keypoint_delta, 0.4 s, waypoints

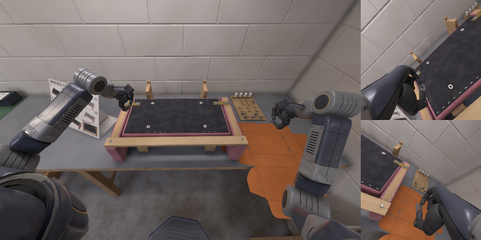R 402 436 374, 0 100 0, 16 0 99, 8, tips 18 30 107, 18 62 109, 7 44 65, -10 42 58, -21 41 52. L -243 437 476, 0 100 0, -15 0 -99, 9, tips 18 -30 107, 18 -63 109, 7 -45 64, -10 -41 58, -22 -41 52. Base. Camera 740, 0 75 67, 100 0 0

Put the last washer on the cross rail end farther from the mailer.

R501500500501500508499500491t500504498i501495498m500500500r500500500l500500501 L501500500501499508499499491t500498499i501505498m500500500r500500500l501501500 B450500576
